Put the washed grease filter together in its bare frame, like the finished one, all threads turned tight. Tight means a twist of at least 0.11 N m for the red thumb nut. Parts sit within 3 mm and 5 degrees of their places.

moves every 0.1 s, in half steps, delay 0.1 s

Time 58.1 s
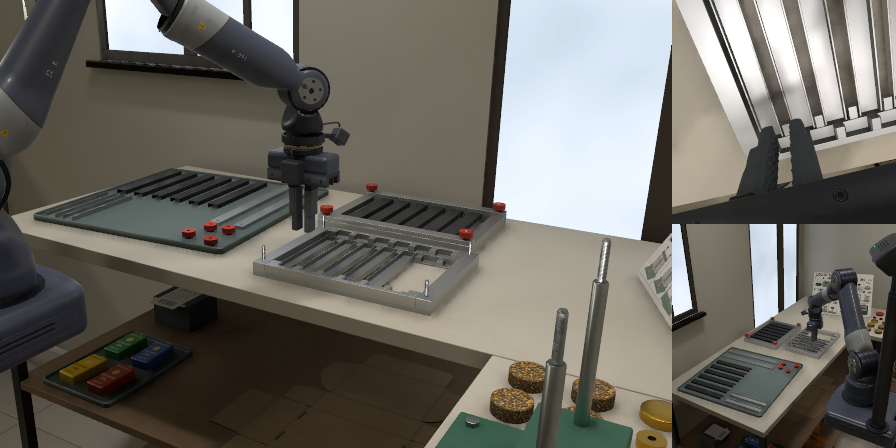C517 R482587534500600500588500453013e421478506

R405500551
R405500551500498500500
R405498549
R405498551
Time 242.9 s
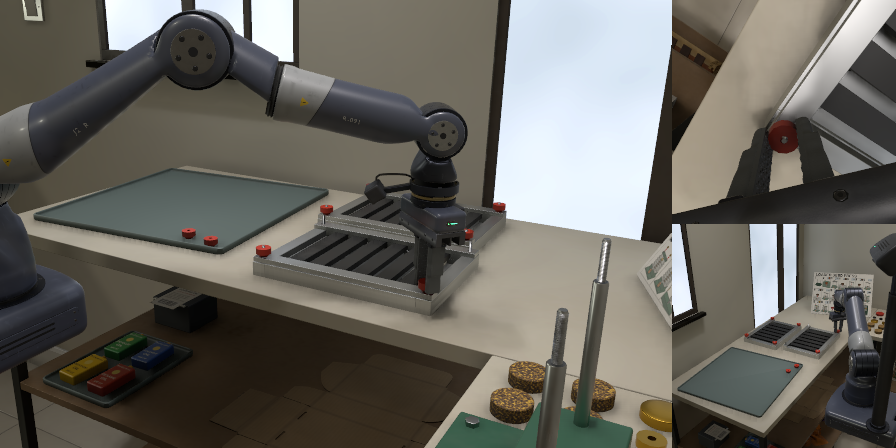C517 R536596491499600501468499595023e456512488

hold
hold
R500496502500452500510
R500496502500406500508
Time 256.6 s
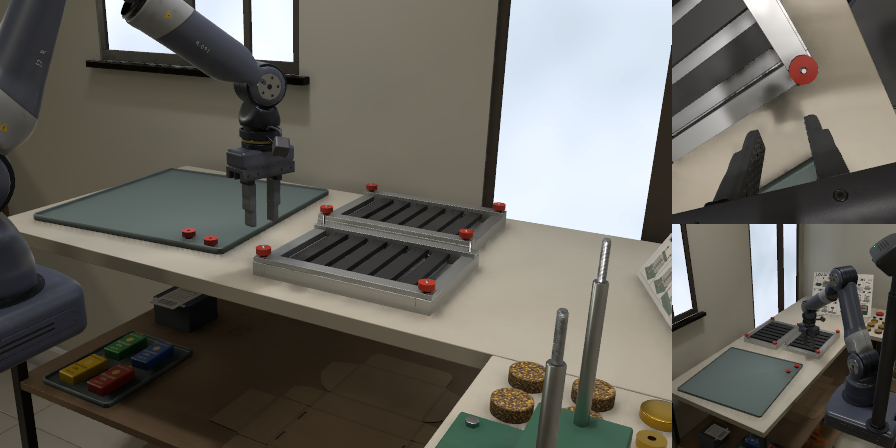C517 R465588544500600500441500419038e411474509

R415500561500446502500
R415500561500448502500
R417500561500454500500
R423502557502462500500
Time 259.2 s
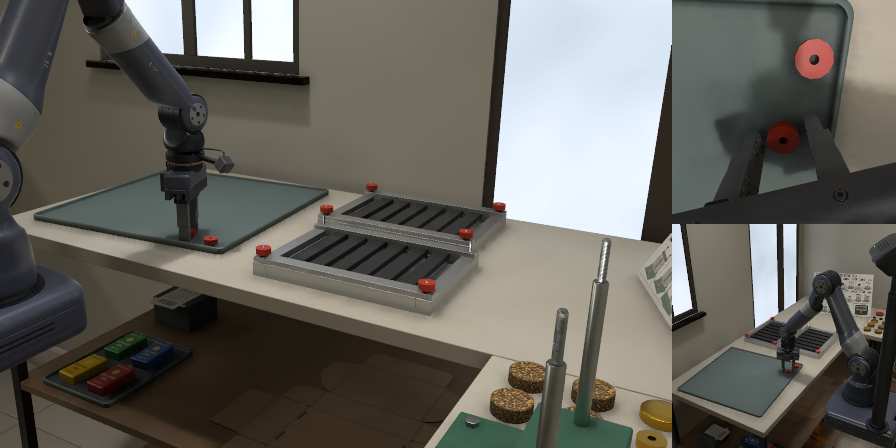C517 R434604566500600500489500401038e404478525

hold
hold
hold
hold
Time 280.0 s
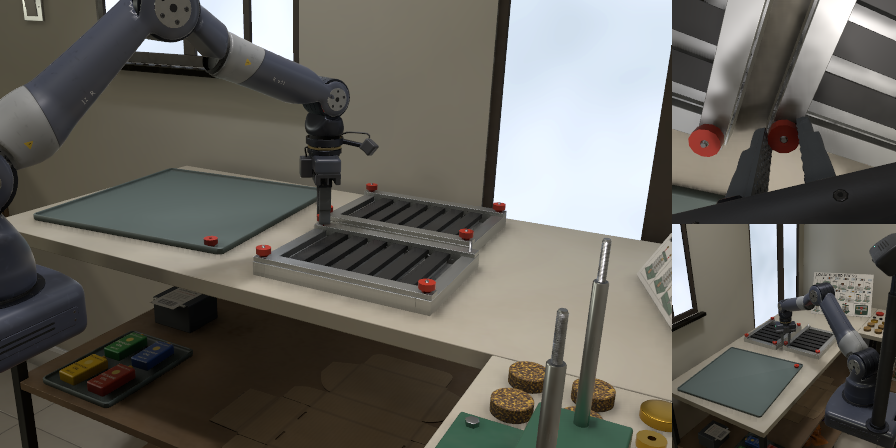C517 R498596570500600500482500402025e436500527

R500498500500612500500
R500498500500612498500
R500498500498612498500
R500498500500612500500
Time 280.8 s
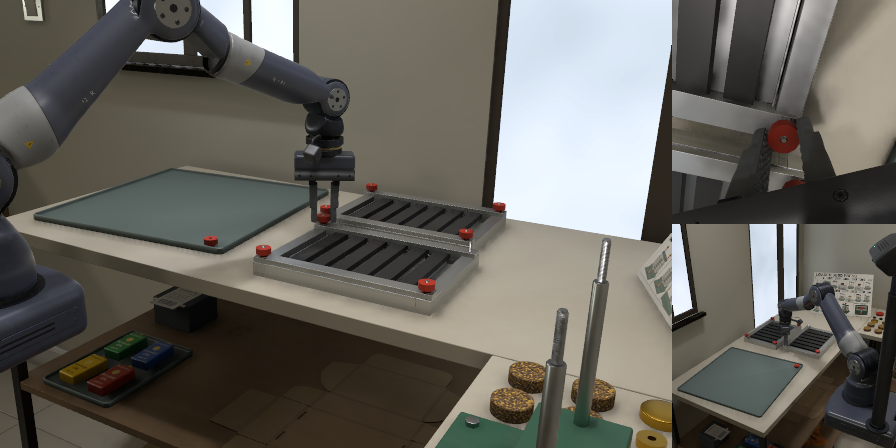C517 R498596570500600500401500517025e436500527

R498498498500604500500
R498496498500564500500
R498496498500524500500
hold
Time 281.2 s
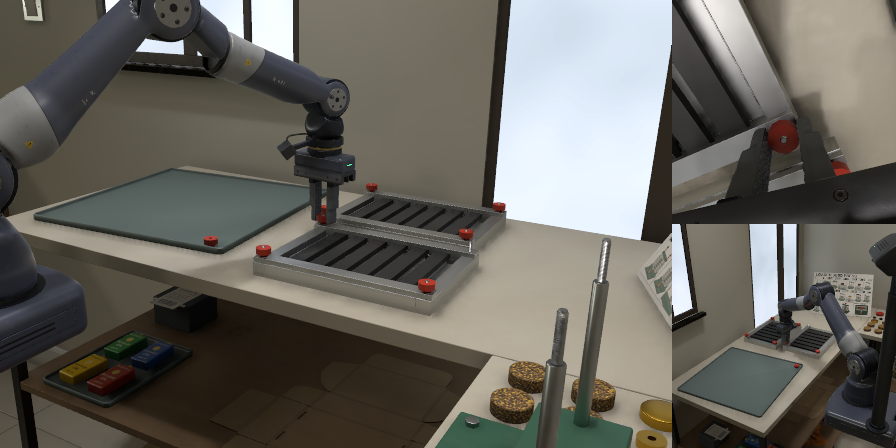C517 R498596570500600500422500562025e436500527

hold
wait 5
R498496498500454500510
R498496498500408500507
R498496498500390500500
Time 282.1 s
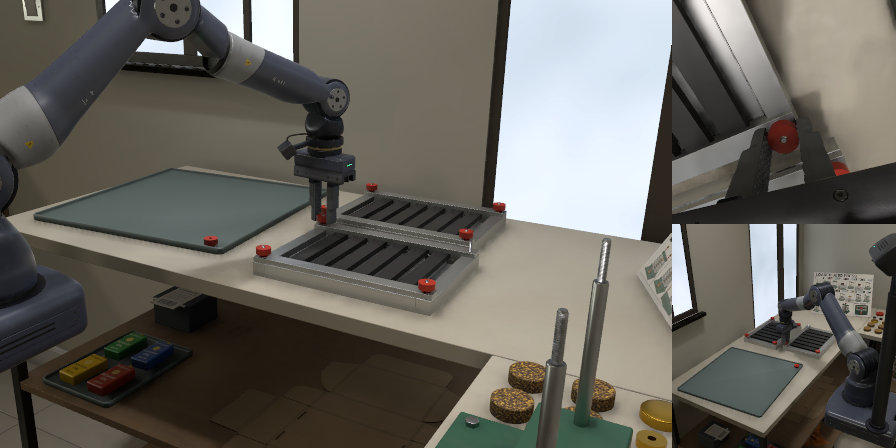C517 R498596570500600500410500543032e435500527

R498498498500386500500
R498498500500386500500
R498498500500388500500
R500500498500388502500
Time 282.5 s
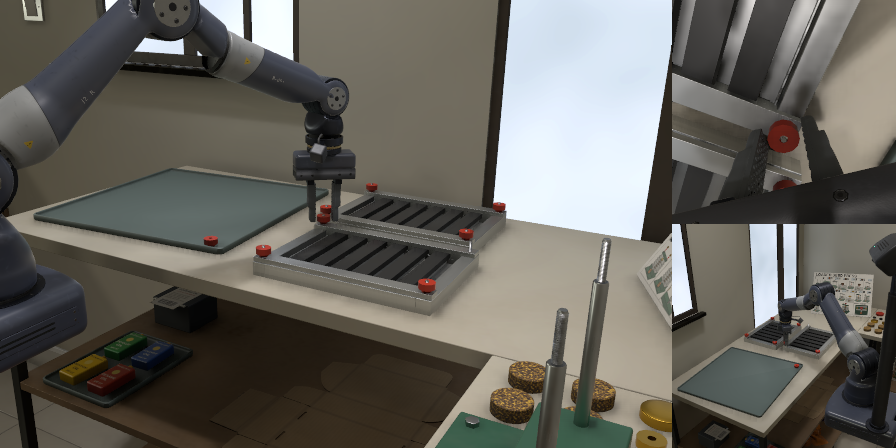C517 R498596570500600500407500462032e435500527

R500500498500388502500
R498498498502388500500
R498498498502388500500
R498498498500388500500
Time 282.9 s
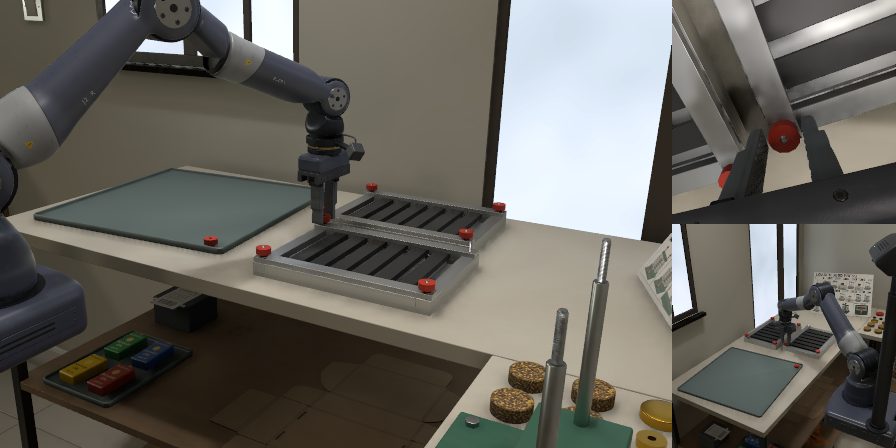C517 R498596570500600500476500403032e435500527

R500498498500388500500
R498498500500388500500
R498498498500388502500
R498498498500388502500
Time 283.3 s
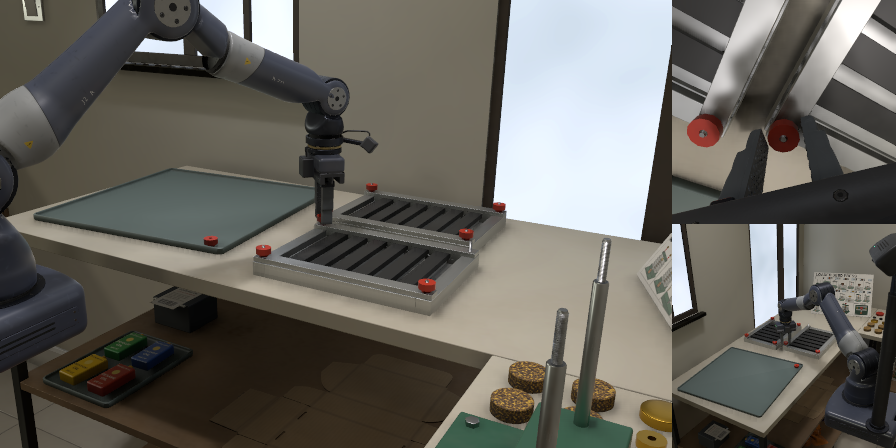C517 R498596570500600500546500411032e435500527

R500498498500388500500
R500498500500390500500
R498498500500388500500
R498500498502388500500
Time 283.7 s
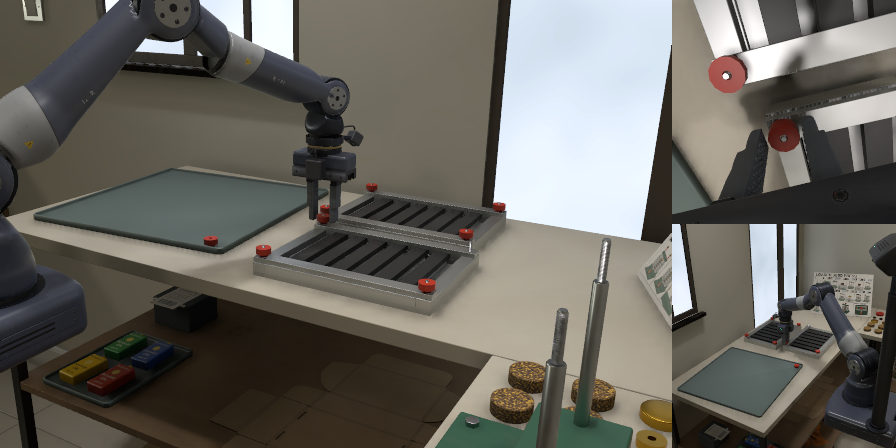C517 R498596570500600499597500474032e435500527

R500498498502388500500
R500498498500388500500
R498498498500388500500
R498500498500388500500
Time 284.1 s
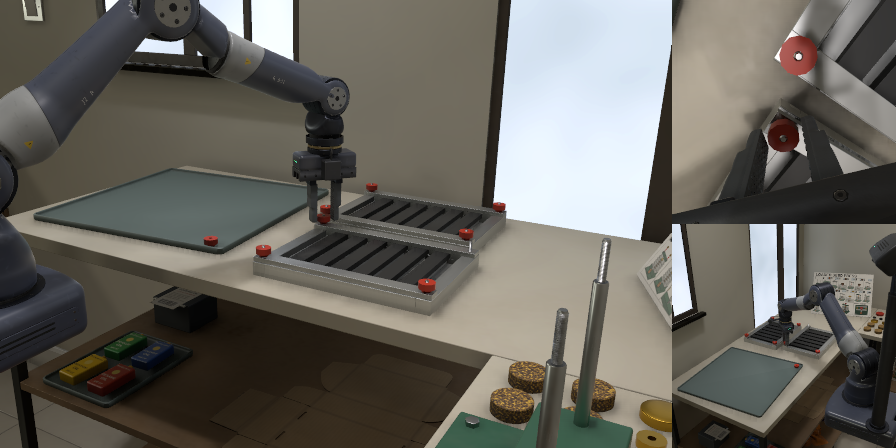C517 R498596570500600500578500563032e435500527

R498498498500404500487
R498498498500482500500
R498498500500564500500
R498498498500604500500
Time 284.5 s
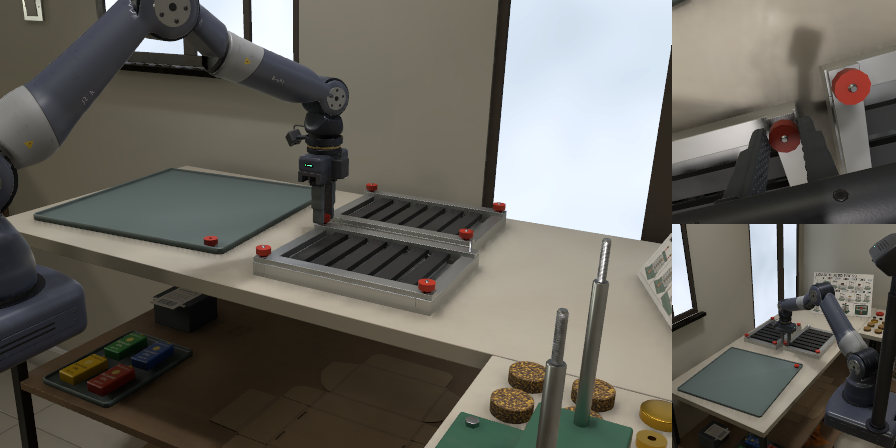C517 R498596570500600500558500581025e435500527

R498498498500612500500
R498498498500612500500
R498498498500612500492
R498498498500612500500
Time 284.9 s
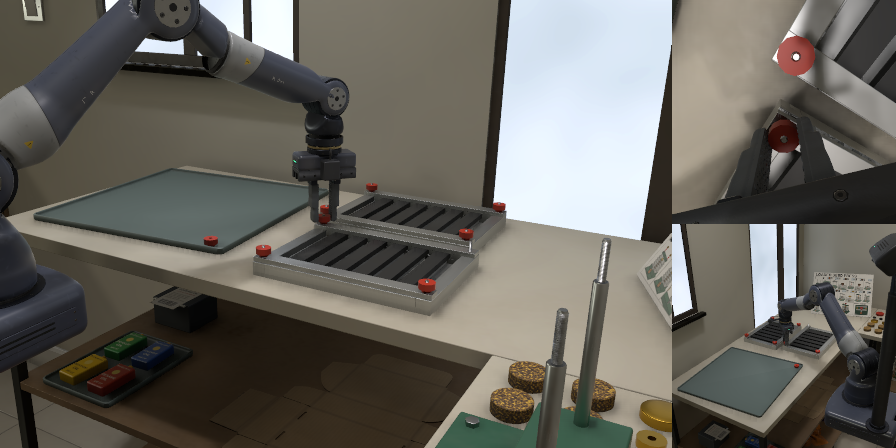C517 R498596570500600500600500502025e435500527

R498498498498612500500
R498498498498612500500
R498498498500612500500
R498498498500614498500
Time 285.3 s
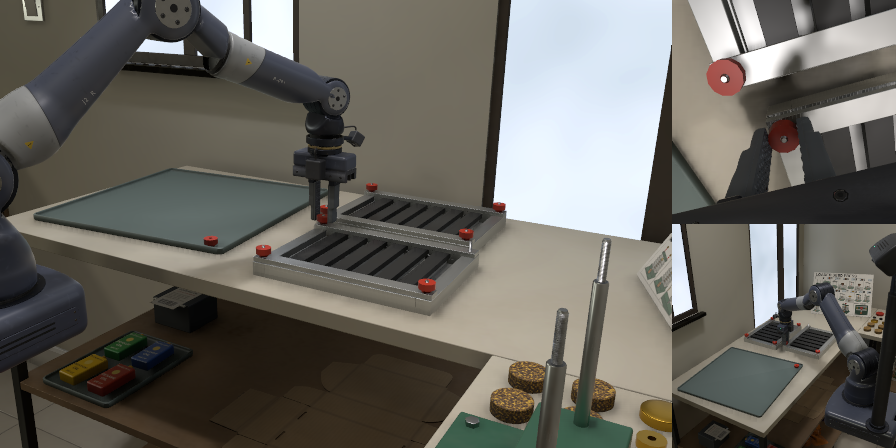C517 R498596570499600500576500435025e436500527

R498498498500612498500
R498498498500612500500
R498498498500612500500
R498498498500612500500
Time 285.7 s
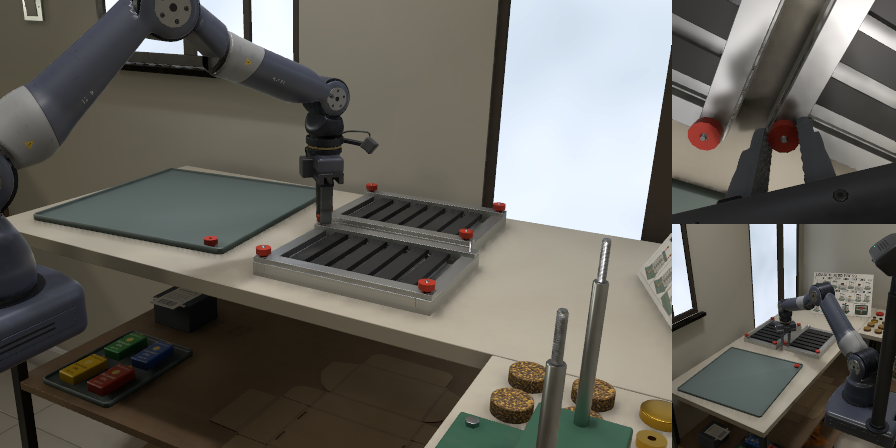C517 R498596570500600500492500400025e436500527

R498498498500612500500
R498498498500610500500
R498498498500610500500
R498498498500612500500
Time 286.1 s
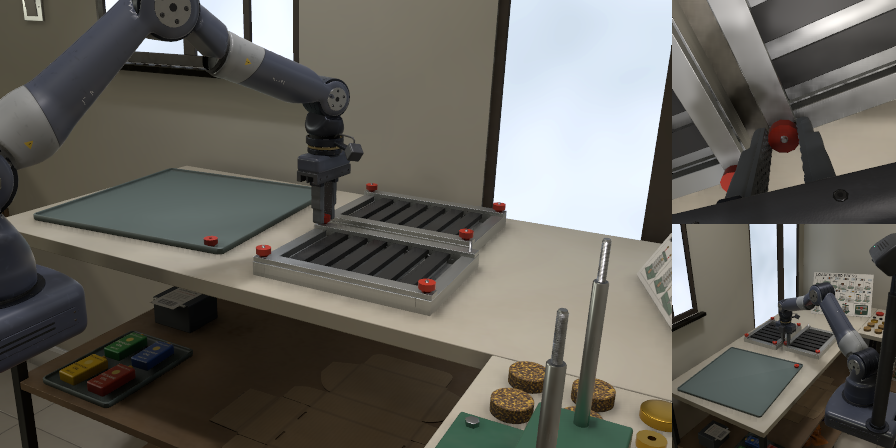C517 R498596570500600501428500430025e436500527

R498498498498612500500
R498498498498614500500
R498498500500612500500
R498498500500612498500
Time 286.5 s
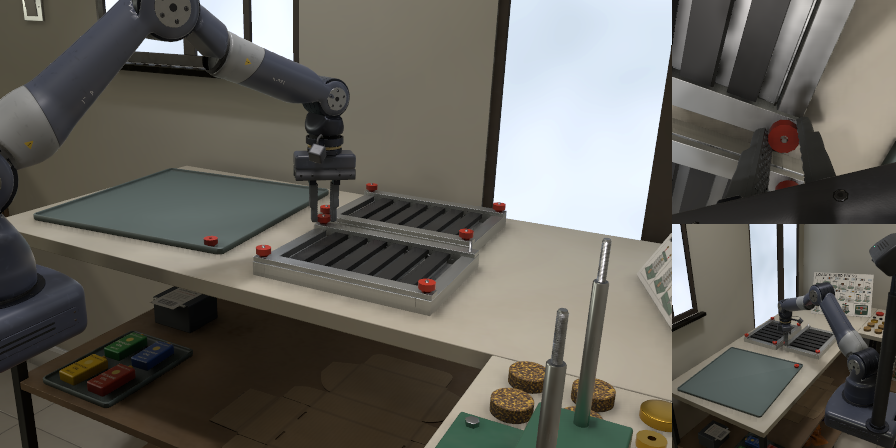C517 R498596570500600500400500507025e436500527

R498498498500604498500
R498496498500566498500
R498496498500524500500
hold
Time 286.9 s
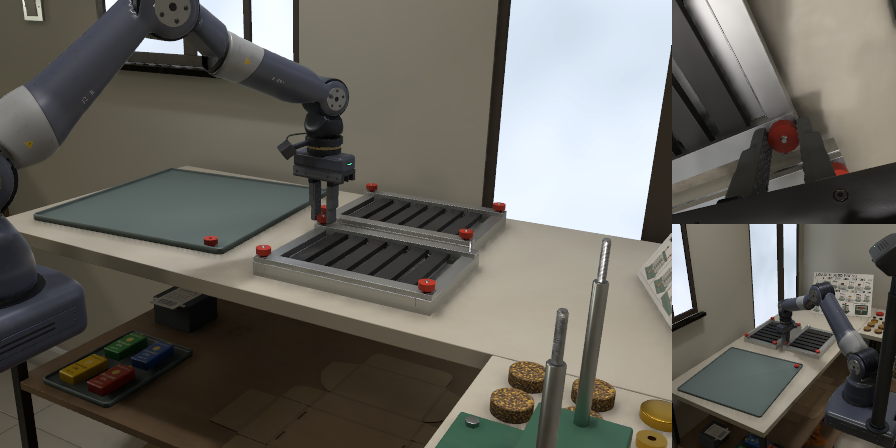C517 R498596570500600500421500562025e435500527

hold
R498496498500454500510
R498496498500408500507
R500498500500390500500
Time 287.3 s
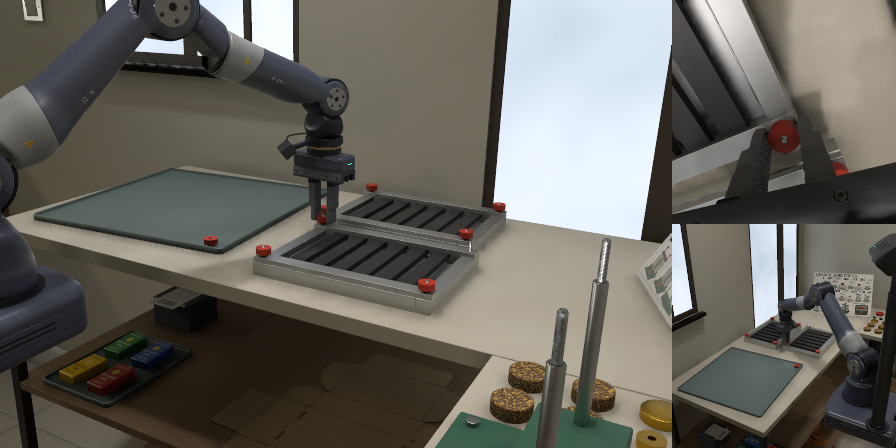C517 R498596570500600500406500534034e435499527

R500500500500388500500
R498500498500388500500
R498498498500388502500
R498498498500388502500
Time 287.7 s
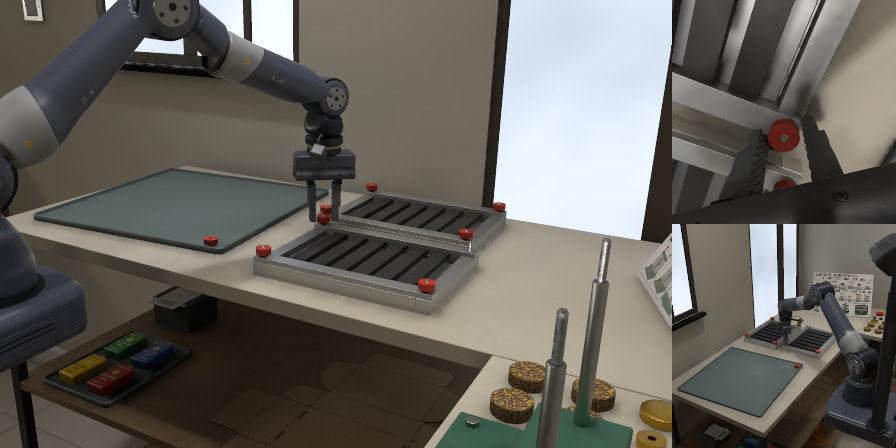C517 R498596570500600500408500462032e435500527

R500500498500388500500
R500498498500388500500
R498498500500390500500
R498498500500388502500
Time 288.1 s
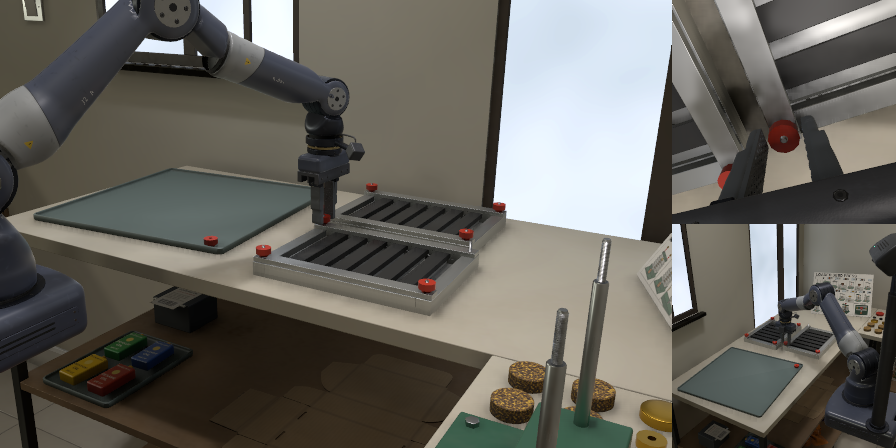C517 R498596570500600500466500406032e435500527

R498498498500388502500
R498498498502388500500
R498498498502388500500
R500498498500388500500
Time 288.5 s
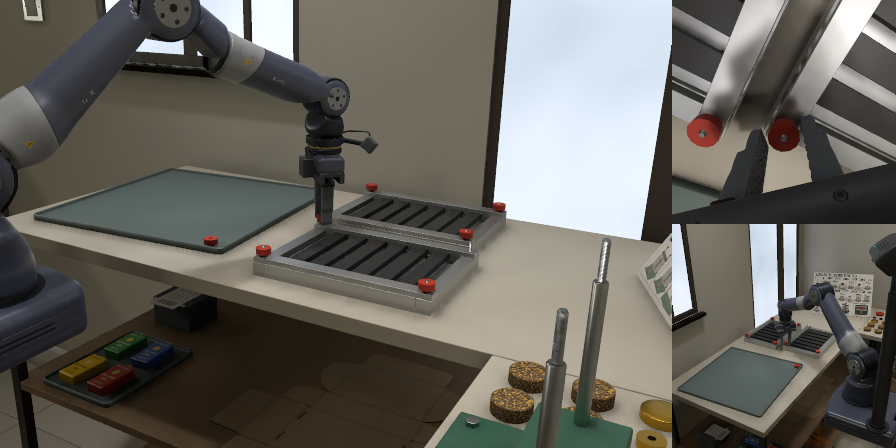C517 R498596570500600500546500411032e435500527

R500500498500388500500
R498498498500388500500
R498498498500388500500
R498498500500388500500
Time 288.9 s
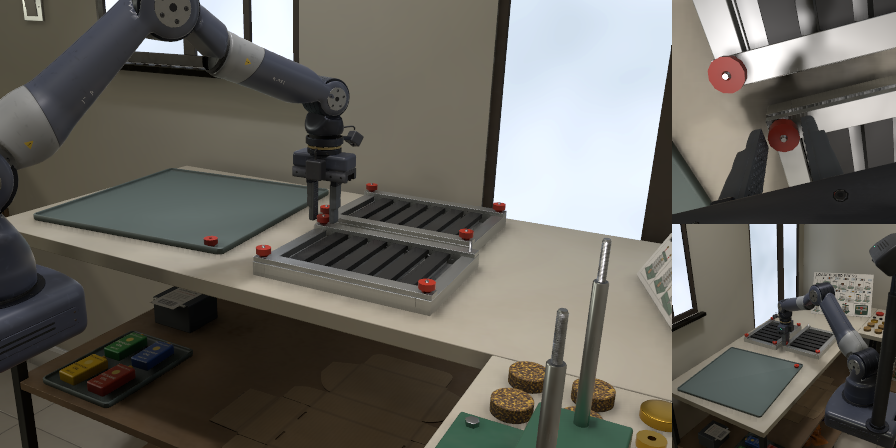C517 R498596570500600500597500475032e435500527

R498498500500390502500
R500498498500388500500
R500500498500388500500
R498498498500390500500
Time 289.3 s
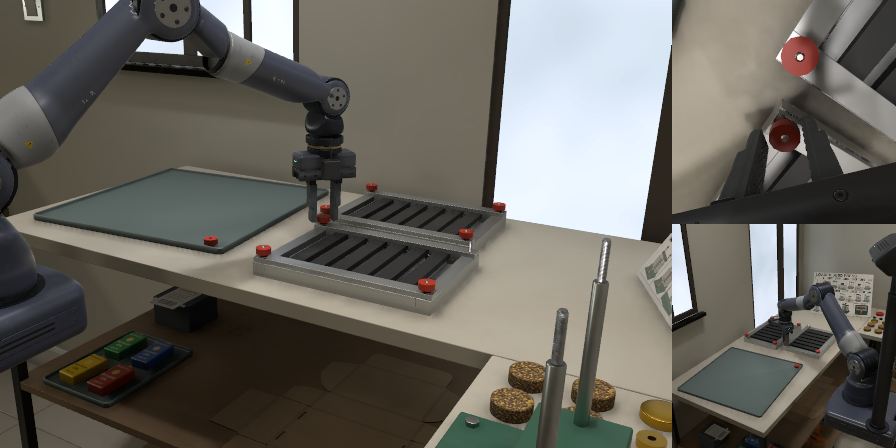C517 R498596570500600500578500563032e435500527

R498498498500404500487
R500498498500478500500
R500498498500560500500
R498498498500602500500
